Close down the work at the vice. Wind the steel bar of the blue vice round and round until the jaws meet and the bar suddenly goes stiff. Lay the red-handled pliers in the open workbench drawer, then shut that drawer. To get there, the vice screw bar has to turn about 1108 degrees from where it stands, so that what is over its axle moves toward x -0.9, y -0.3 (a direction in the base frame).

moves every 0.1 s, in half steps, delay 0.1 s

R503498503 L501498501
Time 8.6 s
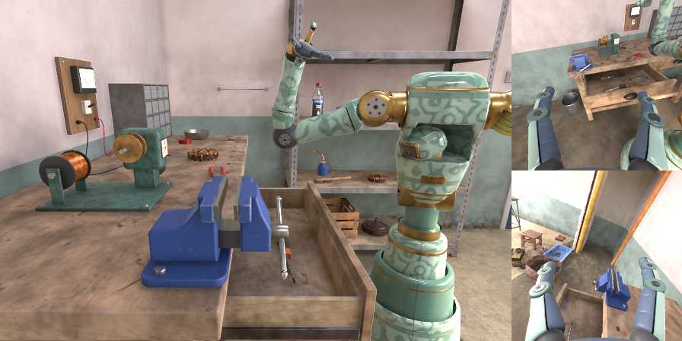C516 R531478431507508401409460491083t500451596i500549597e524536486 L630502378403520513516517597083t500550596i500451597e687552389

hold
Re498502486
Re495504474 L503500503
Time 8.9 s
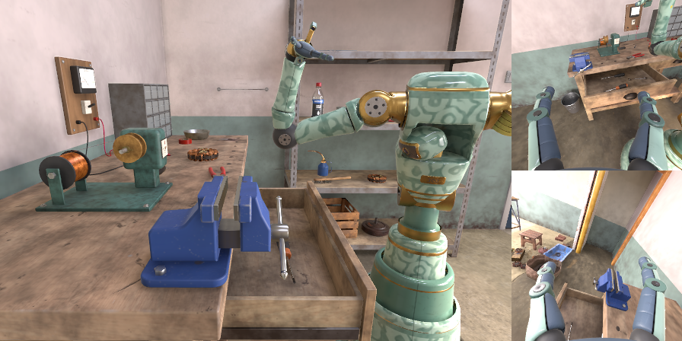C516 R531478431507508401409460491083t500451596i500549597e524536486 L630502378403521513516517597083t500550596i500451597e687552389

R502502496
R498508483501504499500
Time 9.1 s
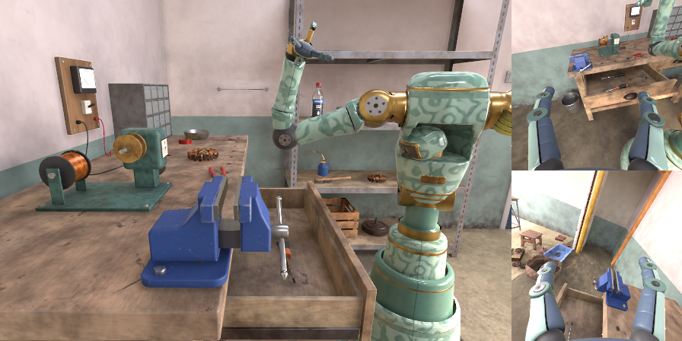C516 R531478431507508401409460491083t500451596i500549597e524536483 L630502378403521513516517597083t500550596i500451597e687552389

R494516464503510497500
R491530443503514494500
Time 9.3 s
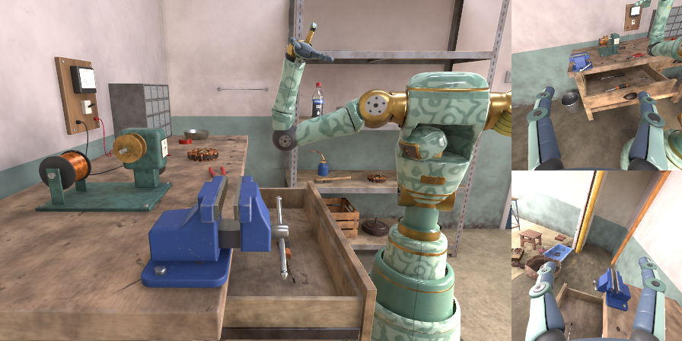C516 R531479429505508401409460492083t500450596i500549597e524537483 L630502378403521513516517597083t500550596i500451597e687552389

R486540426503518494500
R484544417505522493500
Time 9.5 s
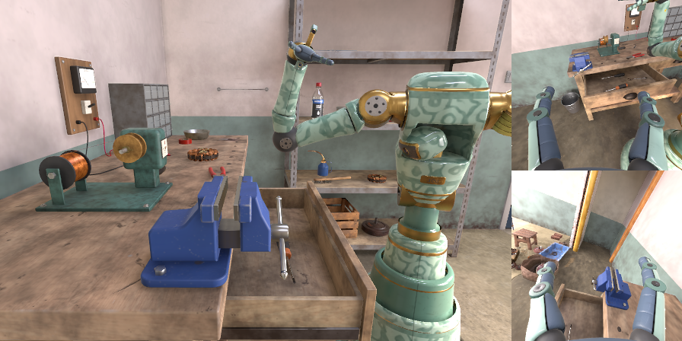C516 R529482423501510400408462496083t500450596i500549597e524538483 L630502378403521513516517597083t500550596i500451597e687552389

R485548413505522493500e499498496
R487550412505522493500e495488494
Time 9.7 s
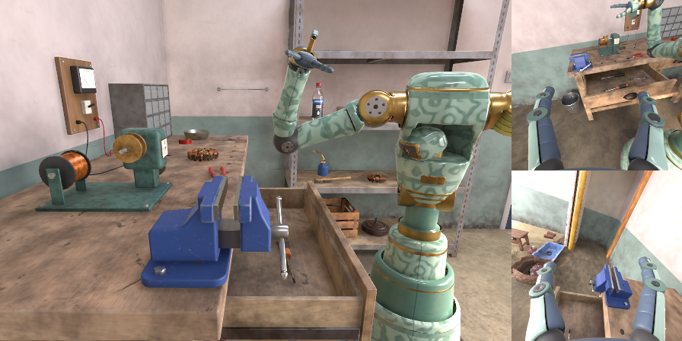C516 R527487414493512401407465503083t500450596i500549597e524539483 L630502378403521513516517597083t500550596i500451597e687552389

R490552412505522493500e490472493
R491556413506524495500e485460489
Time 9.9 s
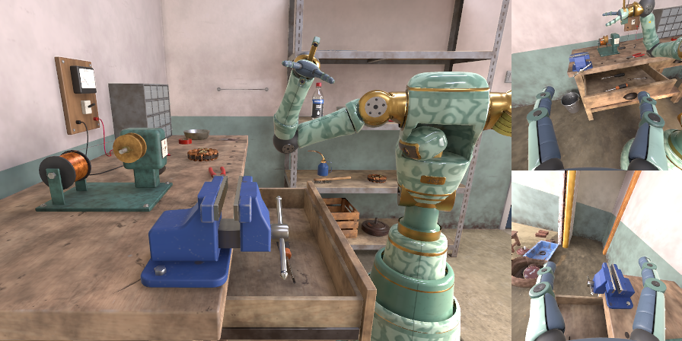C516 R525493404485514402406467510083t500450596i500549597e524538482 L630502378403521513516517597083t500550596i500451597e687552389

R495558418506524495500e484464471
R496556428506526492500e493490442
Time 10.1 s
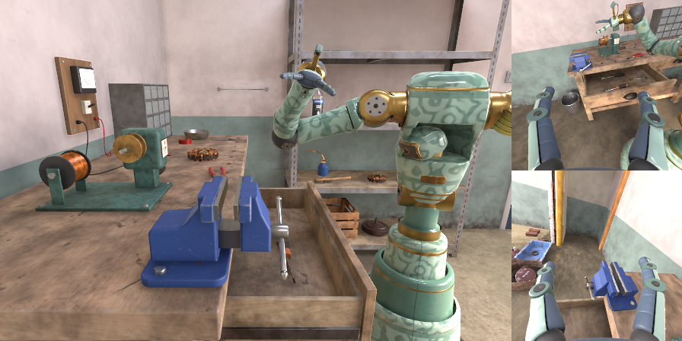C516 R524499394477516404407469518083t500450596i500549597e522534481 L630502378403521513516517597083t500550596i500451597e687552389

R500550435507530490500e502520419
R507546445507532490500e514534409
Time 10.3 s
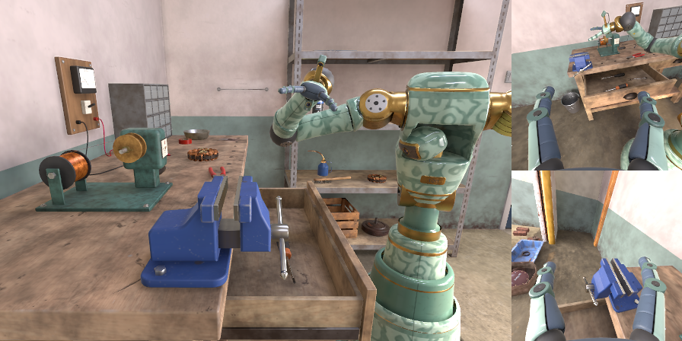C516 R523506385468519407408471526083t500450596i500549597e521532475 L630502378403521513516517597083t500550596i500451597e687552389

R509542454509532489500
R510540458509534489500
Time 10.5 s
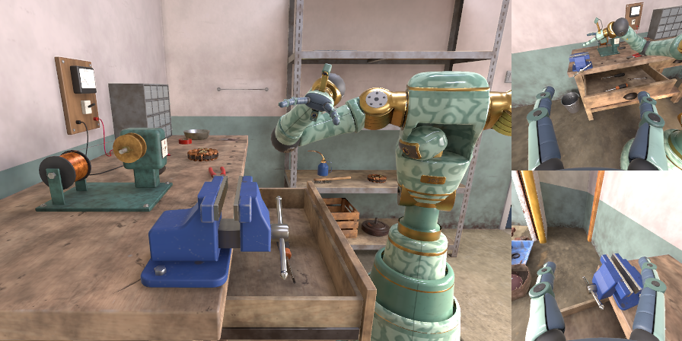C516 R523511379458523412411474536083t500450596i500549597e522536466 L630502378403521513516517597083t500550596i500451597e687552389

R514540460509534489500e511490433
R519540464509532489500e491440454
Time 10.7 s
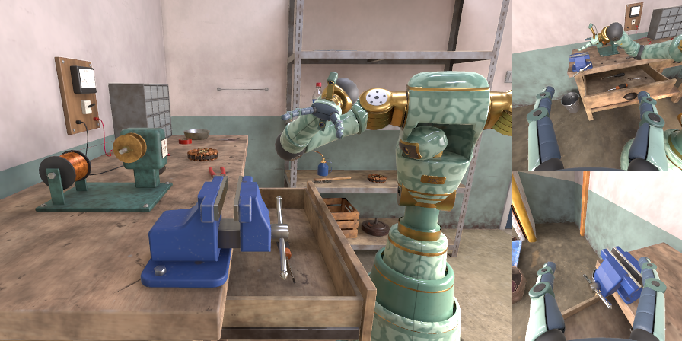C516 R524516374448528419415477547083t500450596i500549597e525539456 L630502378403521513516517597083t500550596i500451597e687552389

R514542471507532490500e492430459
R514544471507534490500e506448448
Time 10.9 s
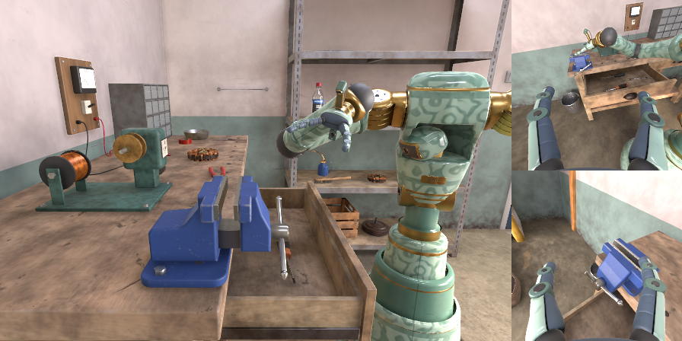C516 R526520370440533427420478556083t500450596i500549597e524533451 L630502378403521513516517597083t500550596i500451597e687552389

R518546470509534489500e523470433
R520548471509534489500e531490433
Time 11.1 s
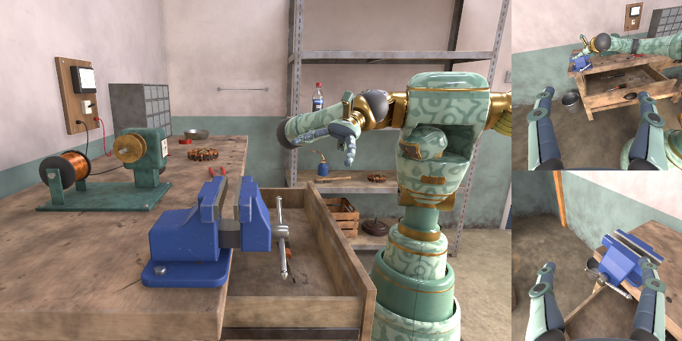C516 R527525366432537437428480566083t500450596i500549597e525527446 L630502378403521513516517597083t500550596i500451597e687552389

R518548472508534488500e537494434
R514546474506530489500e535496443
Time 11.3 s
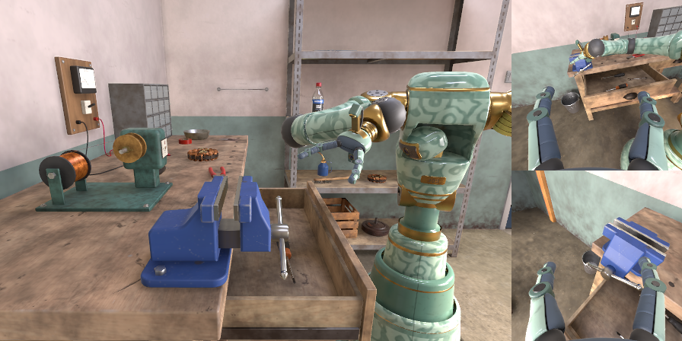C516 R528530363426542447436480574083t500450596i500549597e528526438 L630502378403521513516517597083t500550596i500451597e687552389

R504544478506526492500e530496456
R486542485504514496500e515492478
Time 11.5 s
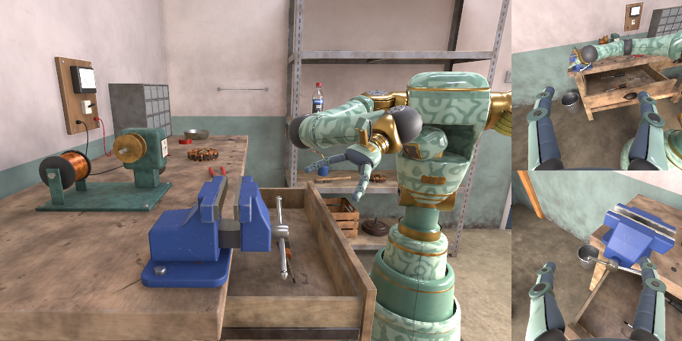C516 R530536360422546458445481581083t500450596i500549597e531525432 L630502378403520513516517597083t500550596i500451597e687552389

R469538493501504499500e499488499
R455526504e488482511
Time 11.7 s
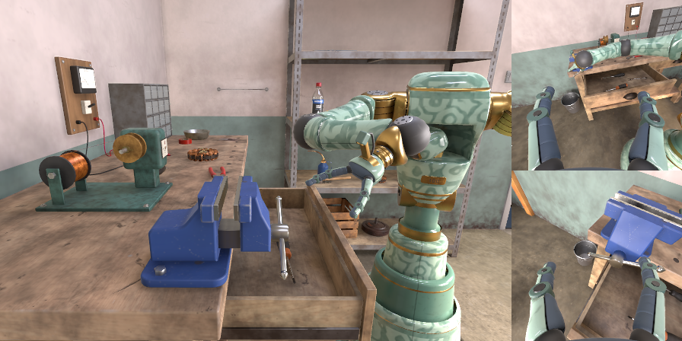C516 R529541358420548464450480584083t500450596i500549597e533524430 L631502378403520513516517597083t500550596i500451597e687552389

R446516512e481478523
R452514519e480482526
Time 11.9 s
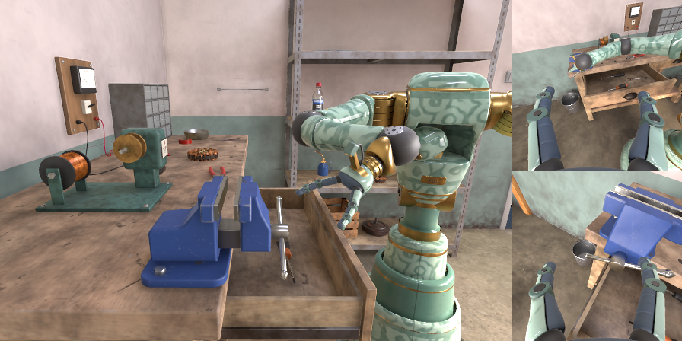C516 R524544358420548464450480584083t500450596i500549597e532522431 L631502378403520513516517597083t500550596i500451597e687552389

R468516524e485494522
R482520528
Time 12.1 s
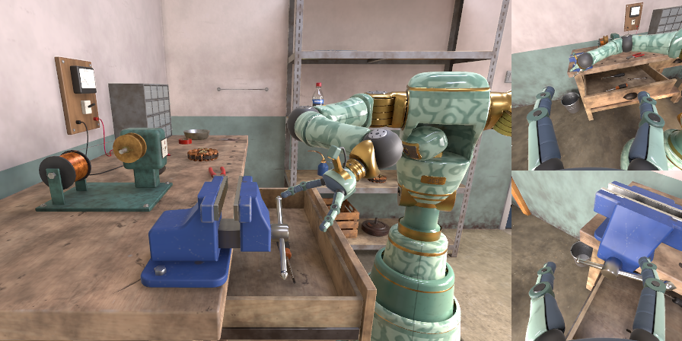C516 R518546360420549464450480584083t500450596i500549597e529520434 L630502378403521513516517597083t500550596i500451597e687552389

R489522529
R494524529
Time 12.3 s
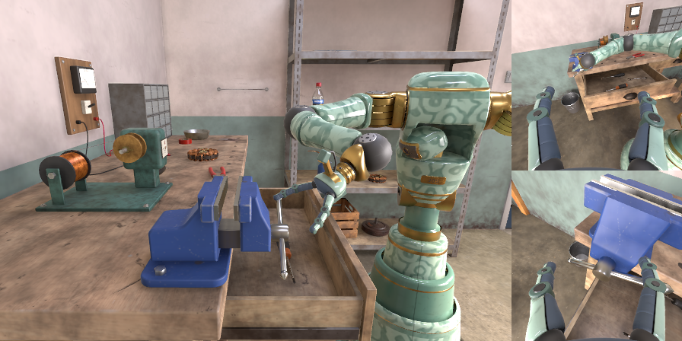C516 R516548362420549464450480584083t500450596i500549597e528520437 L630502378403521513516517597083t500550596i500451597e687552389

R500530527
R500546524
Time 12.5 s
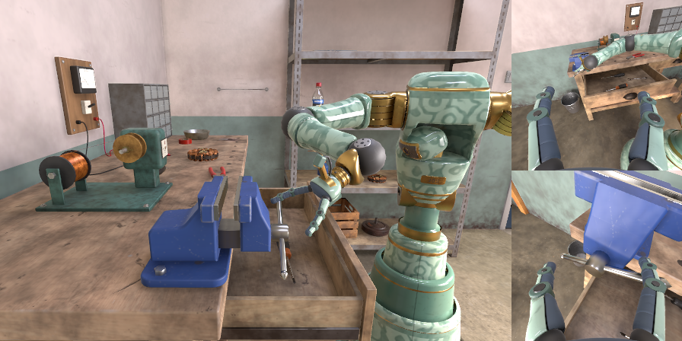C516 R515551366420549464450480584083t500450596i500549597e526521440 L630502378403521513516517597083t500550596i500451597e687552389

R501568518
R500582497
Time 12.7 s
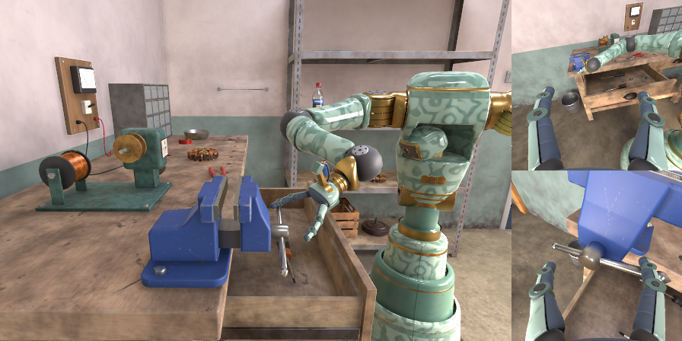C516 R515555368420548464450480584083t500450596i500550597e526523441 L631502378403520513516517597083t500550596i500451597e687552389

R500584470e529530460
R502570443e544514433
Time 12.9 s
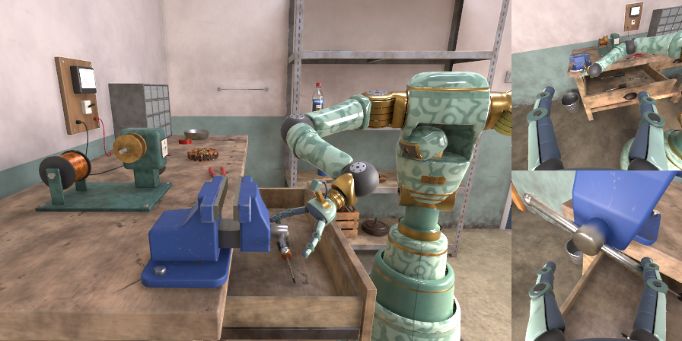C516 R515564368420548464450480584083t500450596i500552595e527527441 L630502378403521513516517597083t500550596i500451597e687552389

R503548424i500493504e557502418
R502516417i500489506e564492419
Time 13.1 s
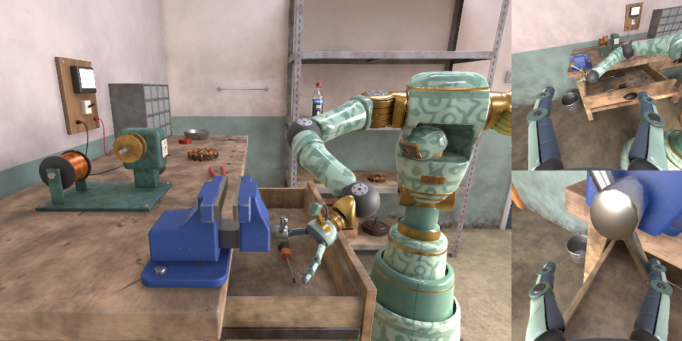C516 R514572362420549465450479584083t500450596i500558592e531528434 L630502378403521513516517597083t500550596i500451597e687552389

R502488422i500483508e563486429
R503476441i500480509e550488451
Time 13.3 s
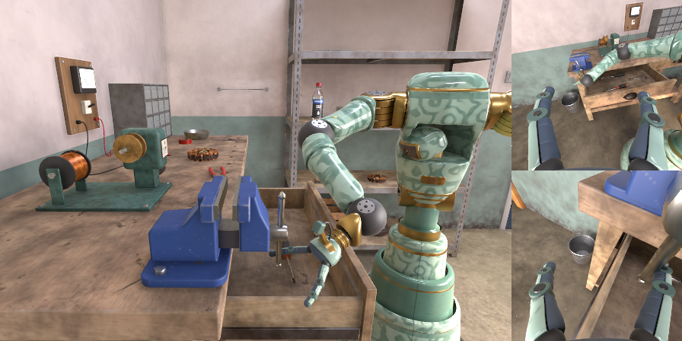C516 R514575354420549465450480584083t500450596i500562590e537528425 L630502378403521513516517597083t500550596i500451597e687552389

R502472460i500480508
R502482482i500484506
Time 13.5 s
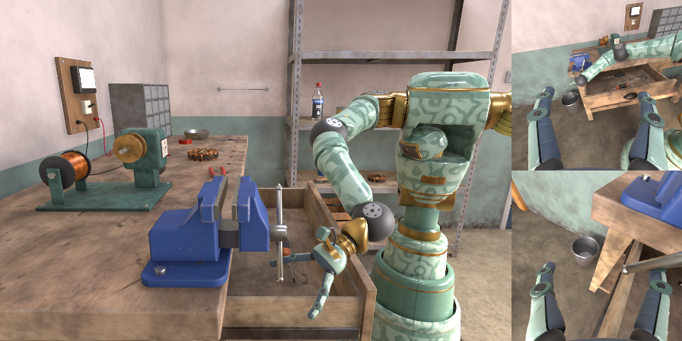C516 R514573347420548464450480584083t500450596i500554594e543526420 L630502378403521513516517597083t500550596i500451597e687552389

Ri500489504
hold
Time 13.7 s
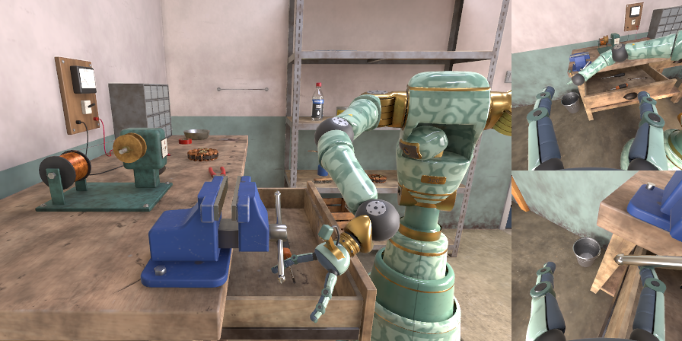C516 R515571344420549464450480584082t500450596i500544598e544526419 L631502378403521513516517597083t500550596i500451597e687552389

Ri500499500
R500496503i500501500
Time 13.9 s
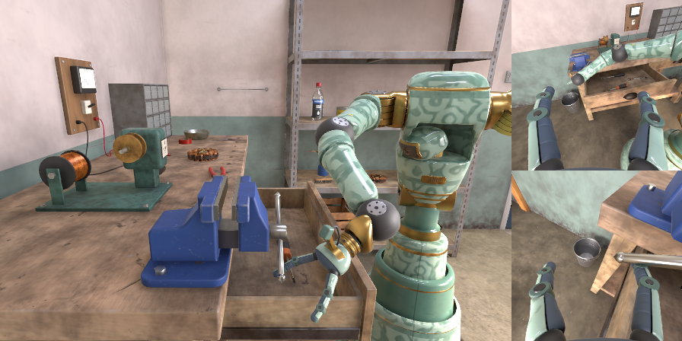C516 R515571344420549464450480584078t500450596i500540600e544526418 L631502378403520513516517597083t500550596i500451597e687552389

Ri500504499
R501494504i500505498
R500494506i500506498
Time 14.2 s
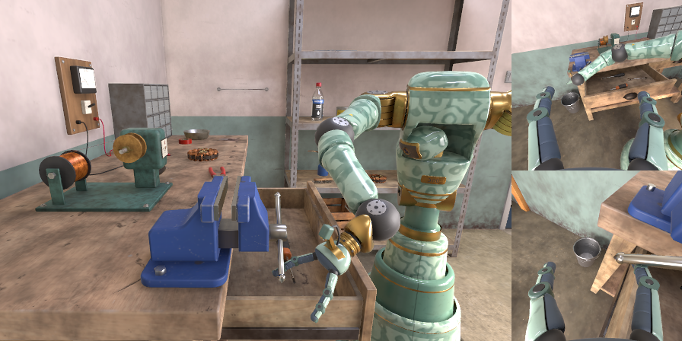C516 R515571344420549464450480584080t500450596i500542600e544526418 L631502378403521513516517597083t500550596i500451597e687552389

Ri500506498
Ri500506498
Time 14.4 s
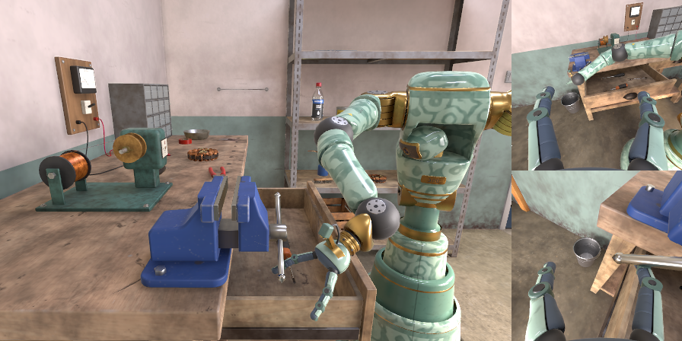C516 R514571344420549464450480584083t500450596i500544599e544525419 L631502378403520513516517597083t500550596i500451597e687552389

Ri500505498
Ri500505498
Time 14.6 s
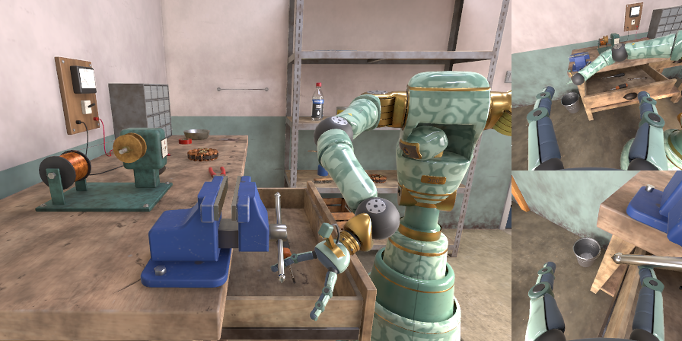C516 R514571344420549464450480584083t500450596i500547598e544525419 L631502378403520513516517597083t500550596i500451597e687552389

R500490497
R501478483
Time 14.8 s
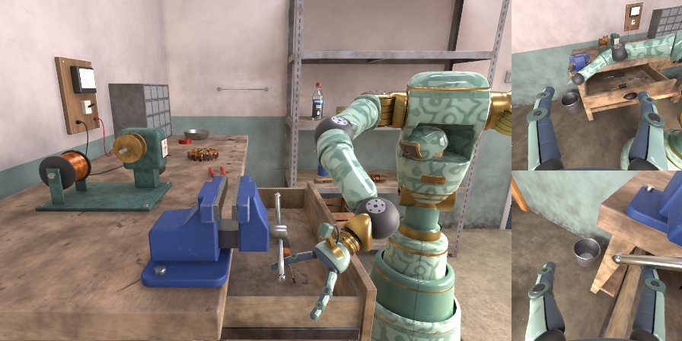C516 R514571344420549464450480584083t500450596i500550597e544525419 L631502378403521513516517597083t500550596i500451597e687552389

R500456473i500501499
R500430473
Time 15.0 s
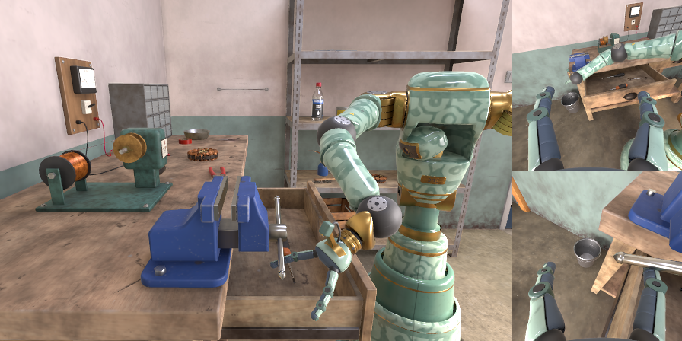C516 R514568342420549464450481584083t500450596i500552596e545525418 L630502378403521513516517597083t500550596i500451597e687552389

R499410490i500498501
R500400521
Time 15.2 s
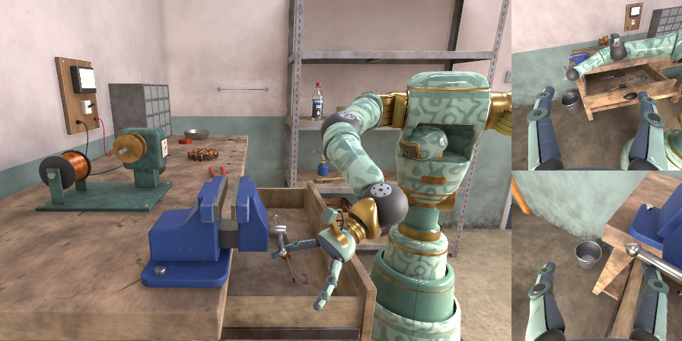C516 R514560339420549464450481584083t500450596i500550596e547522416 L630502378403520513516517597083t500550596i500451597e687552389

R498410557i500502499
R496436588
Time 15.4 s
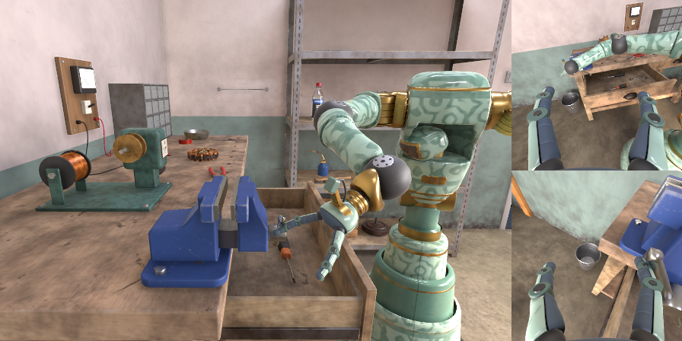C516 R514550342421549463450481584083t500450596i500544599e543516418 L631502378403520513516517597083t500550596i500451597e687552389

R495472605i500509496
R494512609i500513495 L500498503
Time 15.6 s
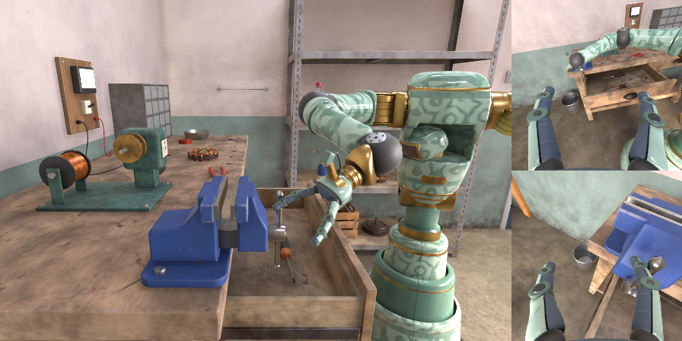C516 R514545352421548463449481584078t500450596i500540600e535511426 L631502378403520513516517597083t500550596i500451597e687552390

R494550595i500515494
R493584569i500518493
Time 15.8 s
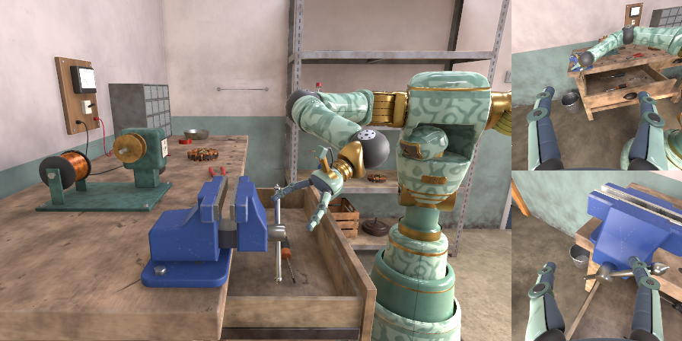C516 R514547363420548463449480584078t500450596i500540600e529510435 L631502378403520513516517597083t500550596i500451597e687552390

R496602534i500517493
R499608493i500513494
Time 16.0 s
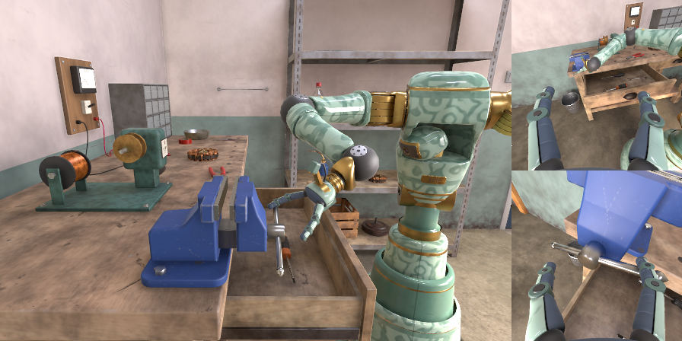C516 R513556368420548464450480584083t500450596i500550596e526514440 L631502378403520513516517597083t500550596i500451597e687552389

R500594456
R500570424i500498501
